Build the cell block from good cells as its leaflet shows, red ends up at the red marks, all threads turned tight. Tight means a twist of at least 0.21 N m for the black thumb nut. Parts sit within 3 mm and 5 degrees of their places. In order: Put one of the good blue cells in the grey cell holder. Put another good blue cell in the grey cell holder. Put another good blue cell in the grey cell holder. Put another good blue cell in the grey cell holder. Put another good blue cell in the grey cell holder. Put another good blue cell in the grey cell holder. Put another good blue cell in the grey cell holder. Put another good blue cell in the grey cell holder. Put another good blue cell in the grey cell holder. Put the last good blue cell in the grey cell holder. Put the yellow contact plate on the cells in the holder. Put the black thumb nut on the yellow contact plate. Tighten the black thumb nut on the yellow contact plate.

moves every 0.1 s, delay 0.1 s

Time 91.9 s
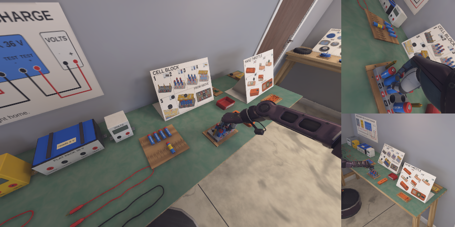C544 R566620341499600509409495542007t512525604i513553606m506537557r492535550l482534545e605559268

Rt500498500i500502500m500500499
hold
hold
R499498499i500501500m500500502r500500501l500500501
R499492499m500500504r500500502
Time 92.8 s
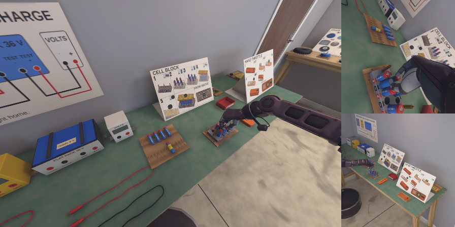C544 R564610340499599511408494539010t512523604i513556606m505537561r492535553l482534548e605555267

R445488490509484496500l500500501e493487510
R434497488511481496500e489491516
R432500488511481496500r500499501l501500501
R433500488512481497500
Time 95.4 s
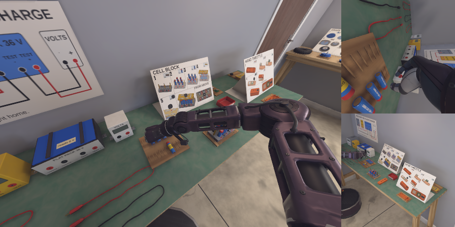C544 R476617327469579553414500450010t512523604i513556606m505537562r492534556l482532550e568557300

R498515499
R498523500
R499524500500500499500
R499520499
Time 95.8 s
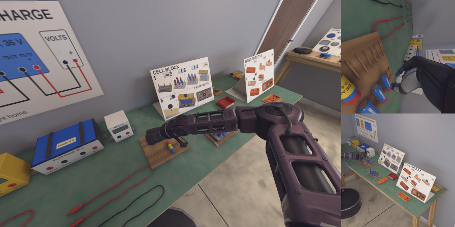C544 R476624327469579553414500450010t512523604i513556606m505537562r492534556l482532550e566563300

R499513499
R499509499
R499505500
R499503500
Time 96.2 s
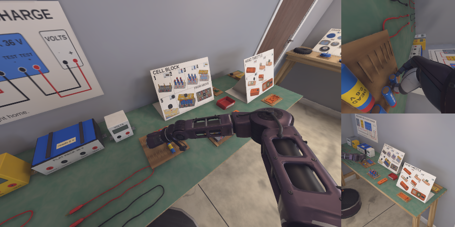C544 R475630327469579553414500450010t512523604i513556606m505537562r492534556l482532550e565566300

hold
hold
Ri500498499
Rt500504500i500494499
Ri500495500
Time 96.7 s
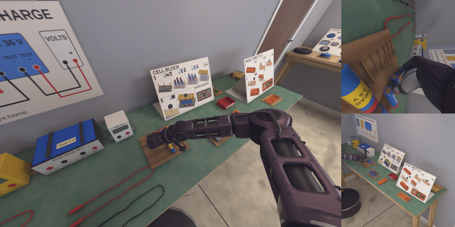C544 R475630327469579553414500450010t512523604i513555605m505537562r492534556l482532550e565566300

Rt500504500i500498500
Rt501502499r500500499l500500499
R499497500m500500499r500500498
R499493501m500500498l500501498
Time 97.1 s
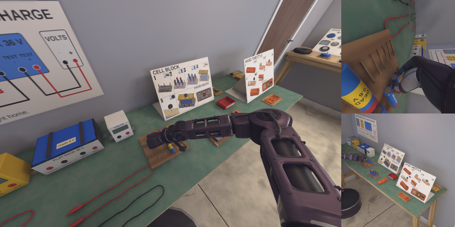C544 R475630327469579553414500450007t512525604i513553606m505537562r492534555l482532550e565566300

R498489503t500503500i500496499
R497487504
R495486506501500501500e496492502
R494485508e496491502
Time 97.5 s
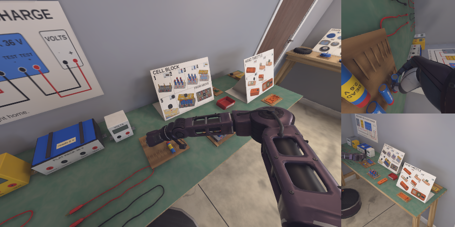C544 R475626328469579553414500450007t513525605i513553605m505537560r492534554l482533548e565563300

R493486510
R492488511
R493493509501500500500
R496496504
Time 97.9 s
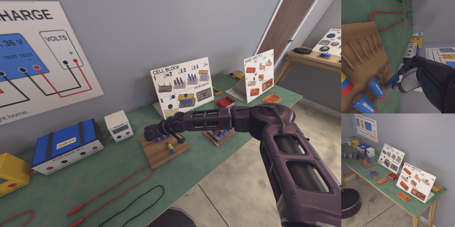C544 R472621333469578554414500450007t513525605i513552605m505537560r492534554l482533548e563562301

hold
hold
hold
hold
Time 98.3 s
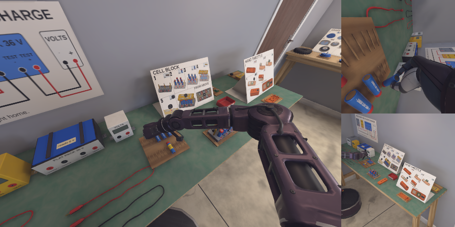C544 R472620333468578554414500450007t513525605i513552605m505537560r492534554l482533548e563562301

hold
R499501499
R500501499
hold
hold
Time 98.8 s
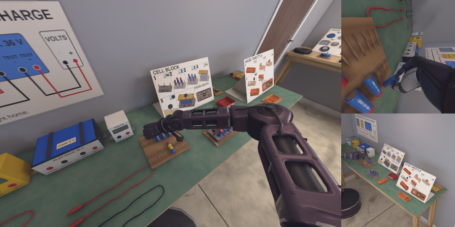C544 R472621333468578555414500450007t513525605i513552605m505537560r492534554l482533548e563562301

hold
Rt500505499i501496499m500500498r500500498l501500499
R499498500
R501492500i501495499m500500498l500500499
R504484500t499505499l500500499
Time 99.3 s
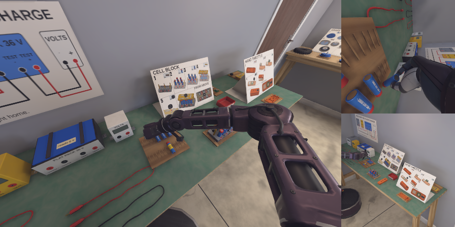C544 R472620333469578554414500450006t513525605i513552605m505537558r492534552l482533547e563561301

R512472500499504499500
R521465502497509499500e516463493
R532469503494517498500e519456489
R539479504492524497500t501507498i500494498m500500499r500501499l500500499e520461486
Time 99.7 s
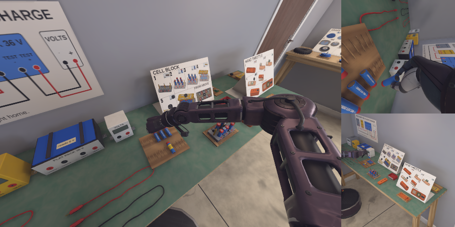C544 R481608334476580555408500461006t511526605i513552605m505537558r492534552l482533547e569549298

R543486505491528498500t502508498i501493498m500500498r500501498l500501499e525472483
R543487505491528499500t502509498i501492498m500500498l500501498
R544487505490529500500t501509497i501492497m500500498r500500498
R543487506490529500500t501510497i502490497m500500498r500500498l500501498
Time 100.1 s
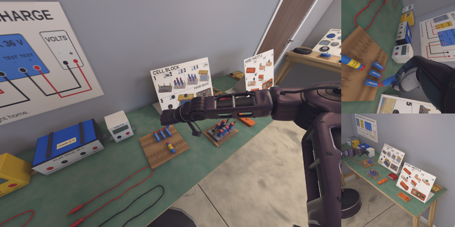C544 R499603337498587549400499498005t512526605i513552605m505537556r492535550l482534545e580542291

R544488506490529501500t500507498i501493498m500500498
R544488506491528502500t500508498r499501499
R544488506491528503500t500507498e520492480
R544488507491528503500t501506498i501494498l500499501
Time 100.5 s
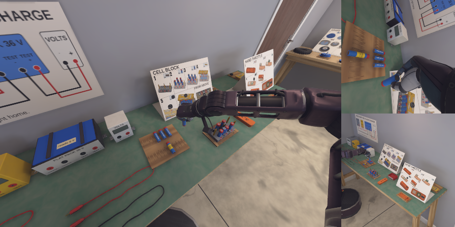C544 R516599339511592537406498533005t512526604i513552605m506537554r491535548l482535543e588540285

R544489507492528504500t501505499i501495499m500500501r500500501
R546490507492528505500i501494498
R547492506493528506500i501495499l501500501
R547494506494528507500t500505499i500496499m500500502r500499501
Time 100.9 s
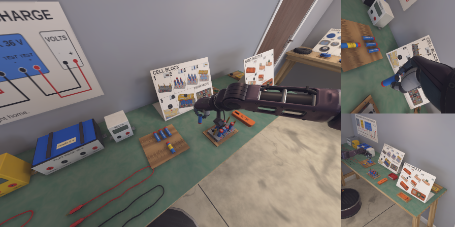C544 R537595341515597518429498570006t512526605i513552605m506537555r491536549l482534545e597539275

R548496507495528507500i500496499e515501480
R549497507495529508500e514500480
R548498506496529508500
R548498506497528508500t501506498i501494498
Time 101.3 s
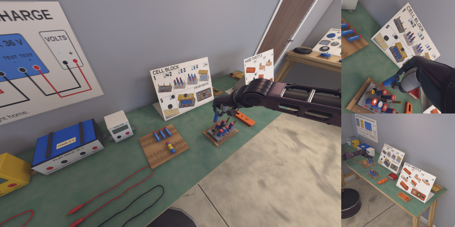C544 R557594344509599506462497593006t512526605i513552605m506537556r491535550l482534545e603540268

R546498505498526508500t501505499i501495499
R542499505499524507500r500500501l500499501
R530505503500518505500
R519510502500511503500
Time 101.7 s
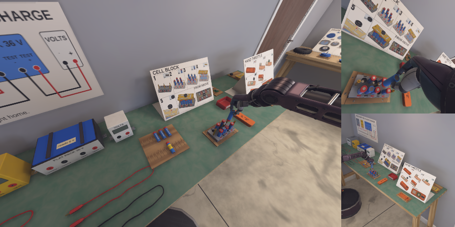C544 R573594346500600503495497600006t512526605i513552606m506537557r491535551l482534546e606543262

R508510501500505501500
R502508500
R499505499
R499503499
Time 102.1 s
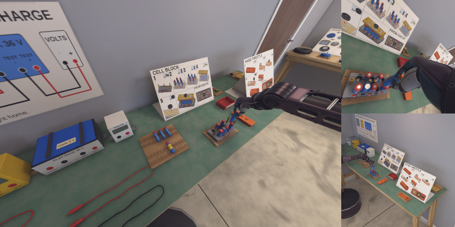C544 R576598346499600503499497600006t512526605i513552606m506537557r491535551l482533546e607545262

hold
hold
hold
hold
hold
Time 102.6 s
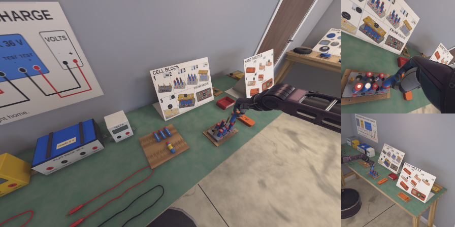C544 R576598346499600503499497600006t512526605i513552606m506537557r491535551l482533546e607545262

R498498499
hold
hold
hold
R500505500501501500500
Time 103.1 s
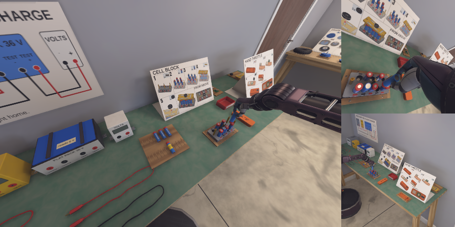C544 R575598346499600503499497600006t512526605i513552606m506537557r491535551l482533546e607545262

R501512500502501500500
R501522499502501500500e501506500
R500528499
R499527499
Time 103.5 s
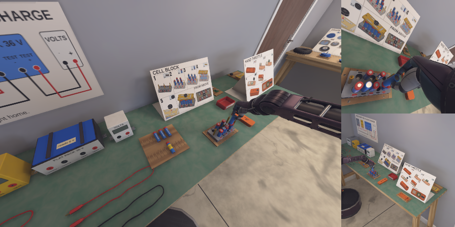C544 R576606346499600505500495600006t512526605i513552606m506537557r491535551l482533546e607547263

R499522499
R499514499
R499509499
R499504500
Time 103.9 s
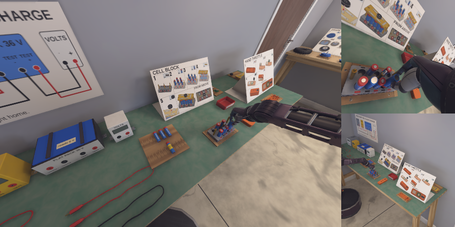C544 R576613346499600505500495600006t512526605i513552606m506537557r491535551l482533546e607550264

R499502499
hold
hold
hold
hold
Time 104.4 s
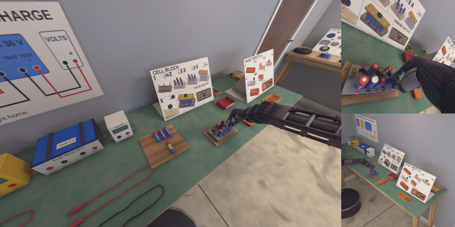C544 R576614346499600505500495600006t512526605i513552606m506537557r491535551l482533546e607551264

R499501500
R499502499
R499502499
R499502499
R499502500
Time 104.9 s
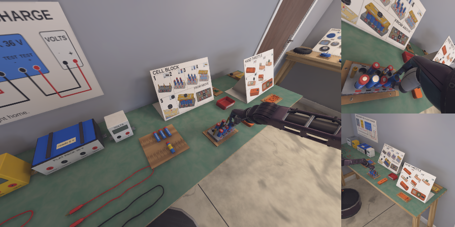C544 R576615346499600505500495600006t512526605i513552606m506537557r491535551l482533546e607551264

R499502500
R499503499
R499505499
R499505499
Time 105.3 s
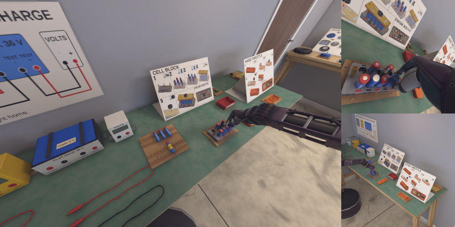C544 R576616346499600505500495600006t512526605i513552606m506537557r491535551l482533546e607552264

R499505500
R499505499
R498506499
R499504499
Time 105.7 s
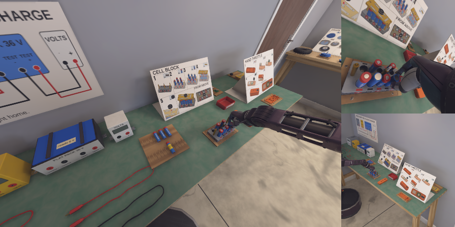C544 R576618346499600505500495600006t512526605i513552606m506537557r491535551l482533546e607553264

hold
hold
Rt501504499
Rt501502499i500498499
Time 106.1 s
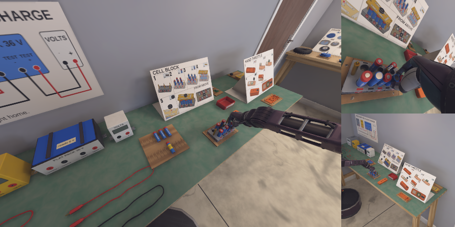C544 R576619346499600505500495600006t512526605i513552606m506537557r491535551l482533546e607553265

Rt500499500i500501500
Rt500498500i500503500
Rt500496500i500504500
hold
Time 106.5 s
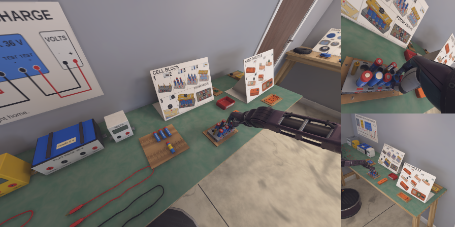C544 R576619346499600505500495600010t513524605i513555606m506537557r491535551l482533546e607553264

Rt500498500m500500501r500500501l500500501
Rm500500502r500500502
Rt500501500r500499503l500500501
R498495499m500500502l500500501
R498488499r500500502l500500501
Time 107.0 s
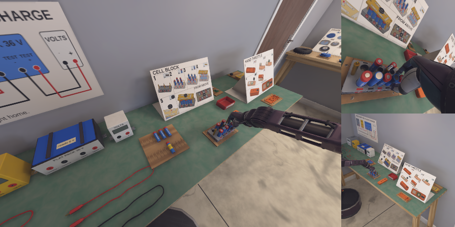C544 R576619346499600505500495600012t513522605i513557606m506537559r492534554l482533547e607553264

R495475499500498499500i500499500m500500502r500500502l501500501
R489464498500494498500l501500501e500481496
R477467496500487496500m500500502l500500501
R463482494501478493500l500500501
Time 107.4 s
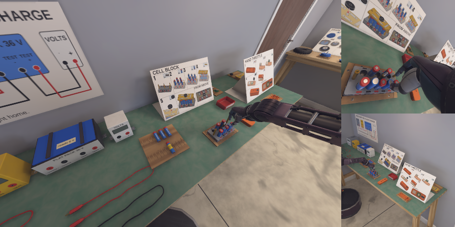C544 R572607346501600505491495600011t513523605i513556606m506537561r492534555l482533549e606547264

R455496493501473491500l500500501
R452500492502471490500m500500501
R452500492503471491500e489493516
R452500491504471492500e488492516
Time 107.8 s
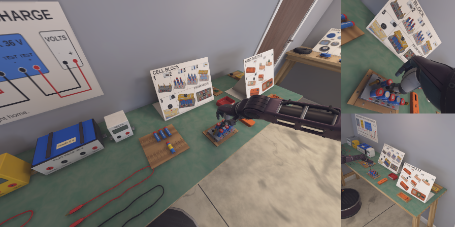C544 R555606343511599510454496589011t513523605i513556606m506537562r492534555l482533549e603545269

R452500491505471492500e487493517
R454500491505471492500e486494517
R453500491506471493500e485495518
R453501491507471494500e484495518
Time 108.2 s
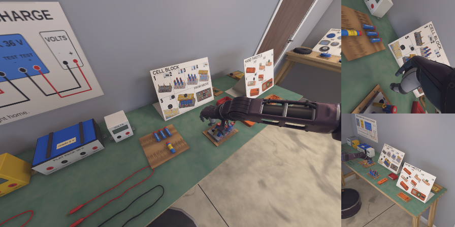C544 R536606340515596523422497563011t513522605i513556606m506537562r492534555l482533549e597542276

R454501490508471495500
R455501490508472495500
R455500491508471496500
R455500491509471497500
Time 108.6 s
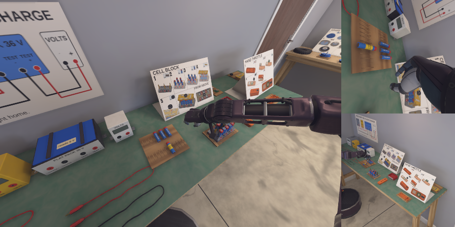C544 R518607337510592539404499527011t513522605i513556606m506537562r492534556l482533549e589541284

R455500491509471498500
R455501491509471499500e470488518
R456500492509472500500e471491517
R456500492510472501500e479510516
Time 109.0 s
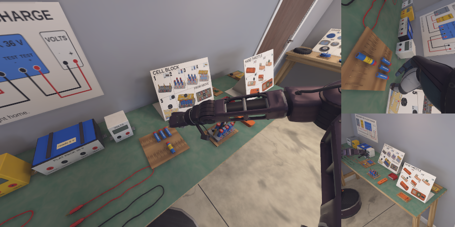C544 R500607334493586551401500487011t513522605i513556606m506537562r492534556l482533549e578537291

R458505492509472502500e488531515
R462513493508474503500
R471520495506480503500
R483524497504488502500
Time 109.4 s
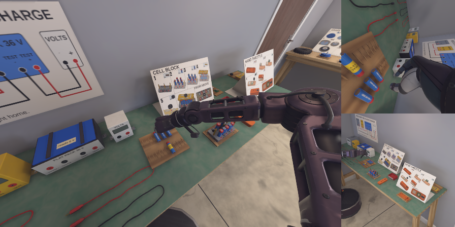C544 R484611331472580553411500454011t513522605i513556606m506537562r492534556l482533549e573552297

R492521498
R497514498501498500500
R499508499
R500504500
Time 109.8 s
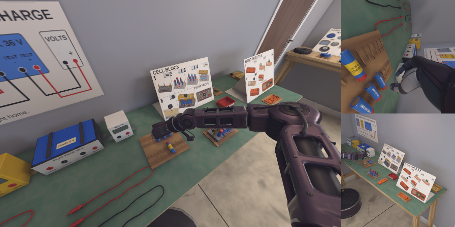C544 R482618331469579553414500450011t513522605i513556606m506537562r492534556l482533549e572559297

R500502500
hold
R499500499
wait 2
R499504499
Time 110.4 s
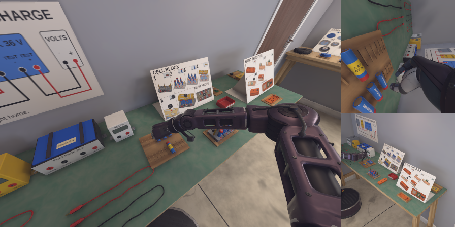C544 R483618331469579553414500450011t513522605i513556606m506537562r492534556l482533549e572559297

R499510499
R499518499e495508502
R498523498e494511502
R499522499
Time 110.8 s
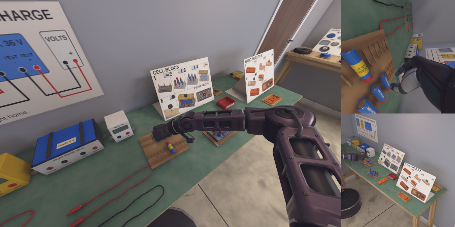C544 R483623331469579553414500450011t513522605i513556606m506537562r492534556l482533549e571562298

R499517499
R499510499
R499506499
R499504500
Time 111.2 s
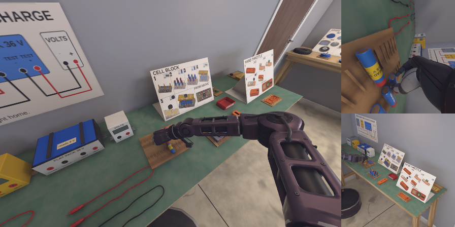C544 R482630331469579553414500450011t513522605i513556606m506537562r492534556l482533549e571567298

hold
R499501499
hold
Rt500505500i500494500
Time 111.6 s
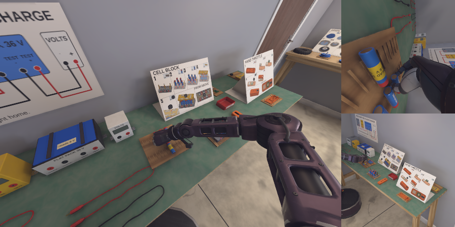C544 R482631331469579553414500450010t512523604i513556606m506537562r492534556l482533549e571567298

hold
Rt500505500i500494500
Rt501503499i501496499
R499497500m500500499r500500499l501500499
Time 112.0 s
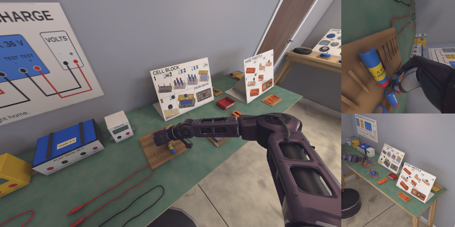C544 R482631331469579553414500450007t512525605i513553606m506537562r492534556l482533549e570567298

R499493501501500500500m500500498r500500498
R498489503t500503499i500497499
R496487504
R495485506
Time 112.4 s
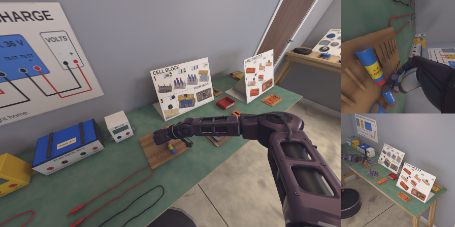C544 R482628332469578554414500450007t513525605i513552606m506537560r492534554l482533548e571566298

R494485508501500500500
R493486510
R492489511
R493492509
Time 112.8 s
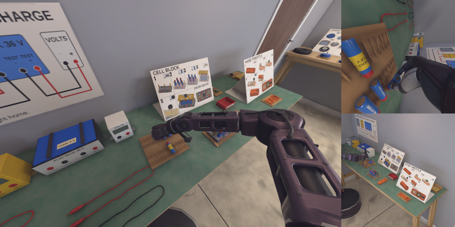C544 R480622335469578554414501450007t513525605i513552606m506537560r492534554l482533548e569564299

R496496504
hold
hold
hold
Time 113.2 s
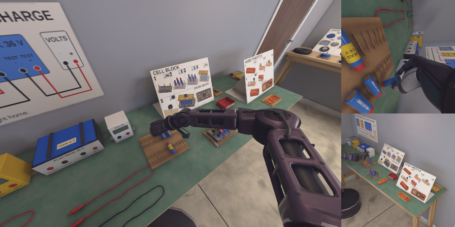C544 R479621337469578554414501450007t513525604i513552606m506537560r492534554l482533548e568565299

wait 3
R500500500
hold
R499500499
hold
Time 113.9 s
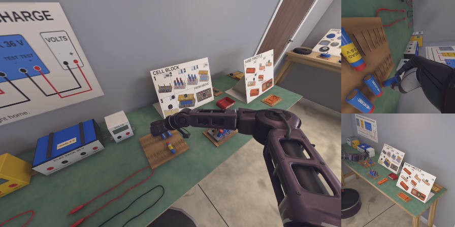C544 R479621337469578554414501450007t513525604i513552606m506537560r492534554l482533548e568565299

Rt500505499i501495499m500500499r500501499l500500499
Rt500510497i501491497m500500497r500500498l500500498
R499498499i501490497r500500498
R501492500t500511497i501490497m500500497r500500498l500500498
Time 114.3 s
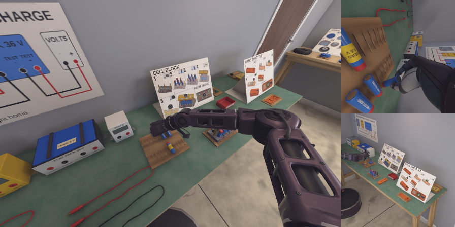C544 R479621337469578554414501450006t512526604i513552606m506537558r492534553l482533547e568565299

R505484500t501511497m500500497r500500498
R514471500499503500500r500500498l500501498e514476496
R525461501496507499500m500500498r500500498
R540460502492514497500
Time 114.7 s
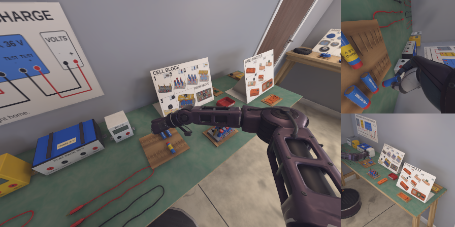C544 R482615337470578554413500451006t512526604i513552606m506537555r492534550l482534545e571560298

R553465504488520496500m500501498r500501498l500501498
R560471505486524496500e533467474
R563475506485525497500e531472472
R564480506485525498500e530481471
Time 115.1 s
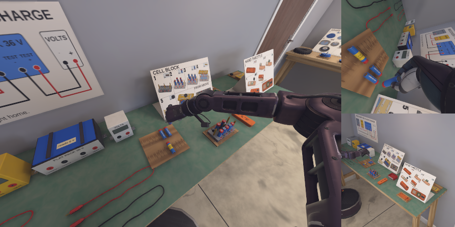C544 R505600339488588547402499478006t512526604i513552606m506538553r492535548l482535543e586543287

R566485507485525500500t501510497r500501499e529490471
R568491507485525501500e527497472
R568495507485525502500e523502475
R565497507486523503500e520503476
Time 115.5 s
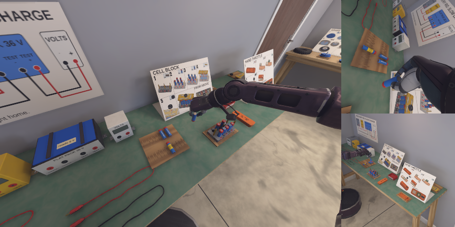C544 R532595342501596529401497513006t512526604i513552606m506538553r492535547l482535543e597541276

R560499506488521504500e516505481
R544504504491516503500e511506487
R528509503494511502500e506507494
R513511502e503506497
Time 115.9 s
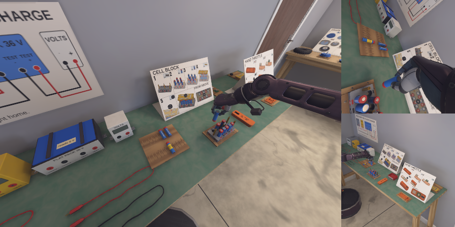C544 R553595344502599515407496537006t512526604i513552606m506538553r492535547l482535543e601543271

R504509500499502500500
R500505499
R499503499
hold
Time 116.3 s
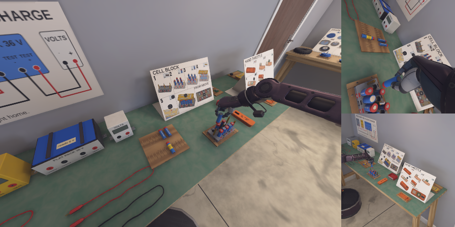C544 R557599344501599512409496542006t512526604i513552606m506538553r492535547l482535543e602545271

hold
hold
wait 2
R498498499
hold
